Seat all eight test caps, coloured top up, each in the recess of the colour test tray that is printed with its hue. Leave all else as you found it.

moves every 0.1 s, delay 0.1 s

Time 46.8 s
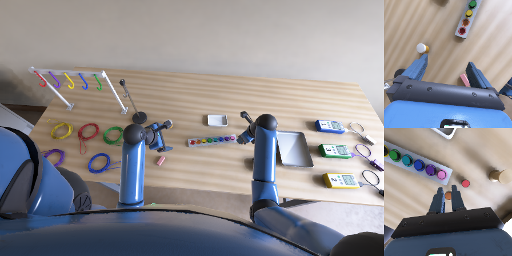C559 R557687347485597519577500564020e557646258 L471670340533586540531530410094e449648242

R452494503500496501500
R451497502500496501500
R451499502500496501500
R451500502500496500500
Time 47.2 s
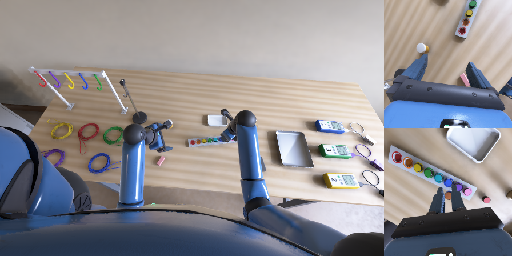C559 R536685348483597518573500569020e552645260 L471670340532586540531530410094e449648242

R451501502500496500500
R453504502500496501500
R458506502500496501500
R465508502501497501500
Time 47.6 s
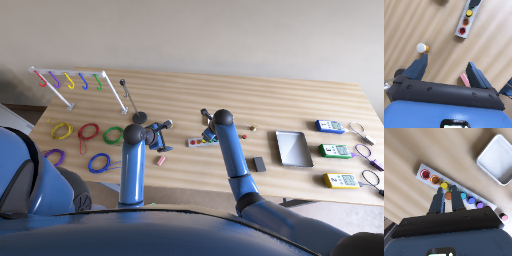C559 R515686349482597516568500573020e546643264 L471670340533586540531530410094e449648242

R477509501501498500500
R489507500
R497505500500499501500
R500503500
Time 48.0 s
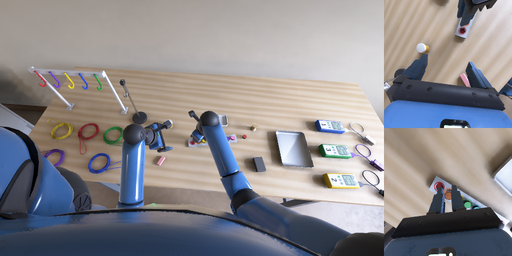C559 R506690350482597517566500575020e544643265 L471670340533586540531530410094e449648242

hold
hold
R500503499
R501506499
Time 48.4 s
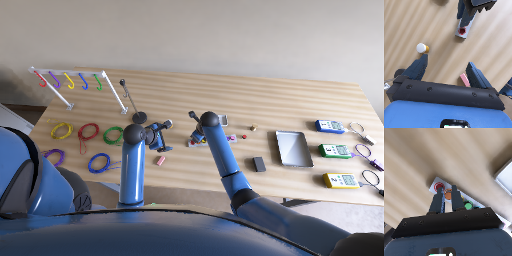C559 R506691350481597516566500575020e544643265 L471670340533586540531530410094e449648242

R501508500
R501507500
R500504500
hold
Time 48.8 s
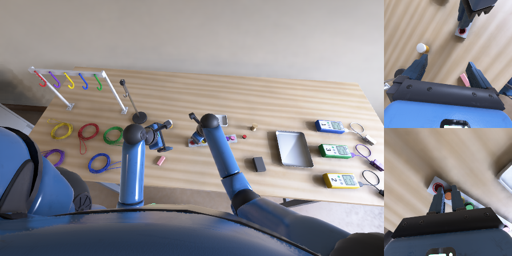C559 R506694350481597516566500575020e544643265 L471670340533586540531530410094e449648242

R500501500
hold
R500501500500500500518
hold
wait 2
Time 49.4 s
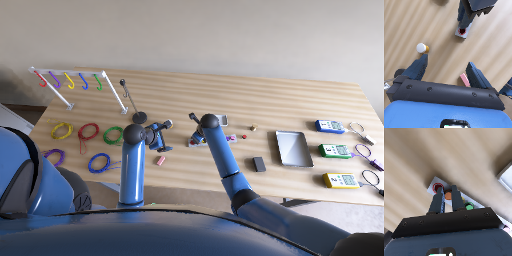C559 R506694350481597516566500575035e544643265 L471670340533586540531530410094e449648242

hold
hold
R500498500
R504492500500501500500
R511486501500502500500
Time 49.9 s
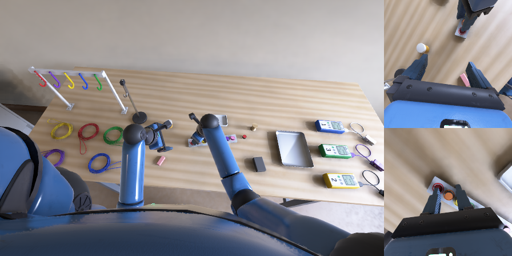C559 R507693350481597516566500575038e545643265 L471670340533586540531530410094e449648242

R527485503500503500500
R542487506500503500500
R548490507500503500500
R548494506500503500500
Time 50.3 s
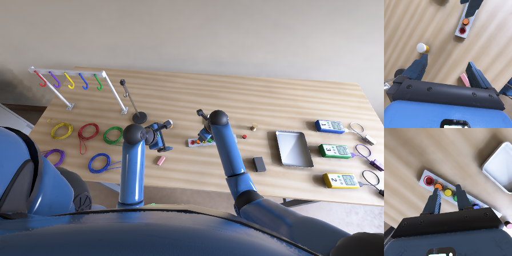C559 R520687351481597518569500572038e550644264 L471670340533586540531530410094e449648242

R547497506500504500500
R546498506500504499500
R546499506500503499500
R547501506500503500500
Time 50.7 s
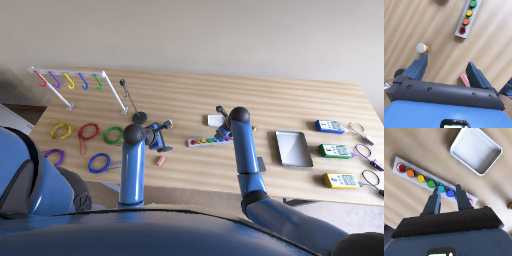C559 R541686354482597519573500568038e555644265 L471670340533586540531530410094e449648242

R547503506500504500500
R545504506500504500500
R541507506500503499500
R534509505501502499500
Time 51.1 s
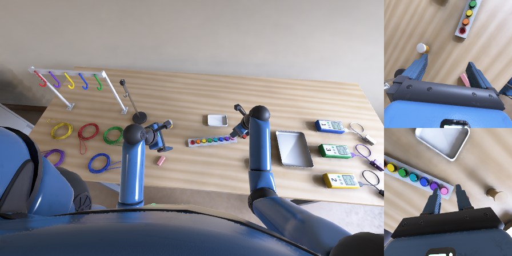C559 R561687357483597519577501564038e561642268 L471670340533586540531530410094e449648242

R521510502500502500500
R510508501
R503505500
R501502500
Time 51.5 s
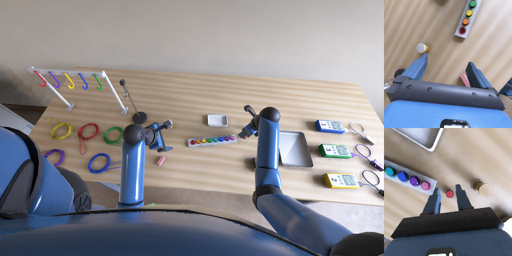C559 R569692358483597520578501563038e563642268 L471670340533586540531530410094e449648242

R500501500
hold
hold
R500505500
R500509500500500500462
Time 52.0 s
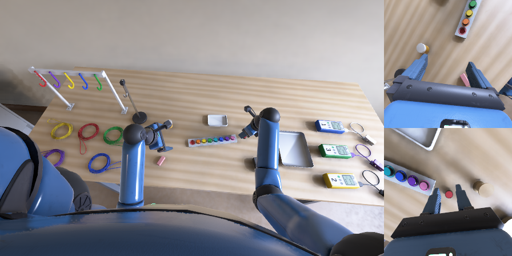C559 R569692358483597520578501563038e563642268 L471670340533586540531530410094e449648242

hold
R500501500
R500500500
hold
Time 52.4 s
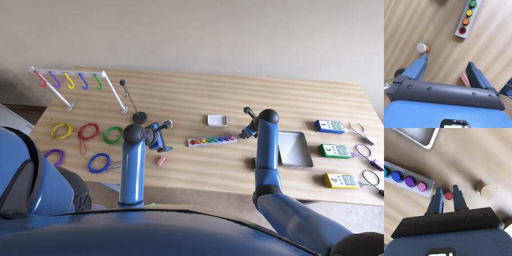C559 R569694358483597520578501563020e563642268 L471670340533586540531530410094e449648242

hold
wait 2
R495493499500499500500
R489485498500498500500
R475483497500497500500
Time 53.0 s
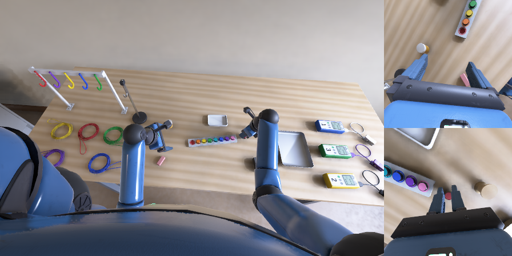C559 R568692358483597520577501563020e562642268 L471670340533586540531530410094e449648242

R460484495500497500500
R454488494500496500500
R454491494500496500500
R455494494500496500500
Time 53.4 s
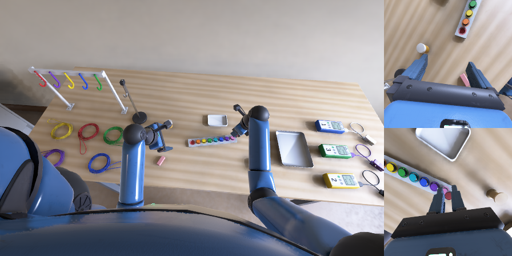C559 R551686356483597519574500567020e557643266 L471670340533586540531530410094e449648242

R455496494500496501500
R455498494500496501500
R455498494500496500500
R454499493500496500500
